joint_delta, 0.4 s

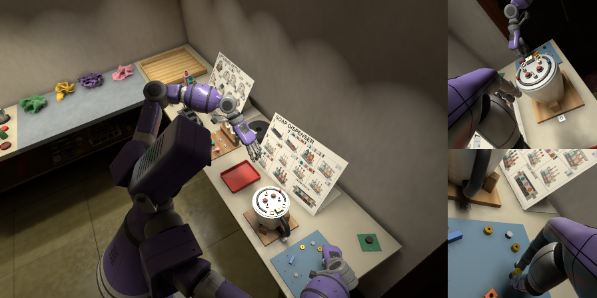R joints 100 68 -95 83 117 -42 -53, 525 -339 57, 1 0 -100, 64 77 0, 0, tips 15 35 125, 16 57 126, 6 44 68, -10 40 61. L joints -27 130 51 100 141 -52 -53, 486 148 264, 0 0 -100, -17 98 0, 96, tips 15 12 123, 21 -106 124, 4 -106 125, -13 -107 122. Torso joints 435. Base. Camera 111 -538 1151, 25 63 -74, 87 -48 -11

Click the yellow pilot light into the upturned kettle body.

R631535457687369477739500t501508497i501492497m500501497r500502497 L503500500501500499501500t500500500i500500500m500500500r500500500 T499 B500500500
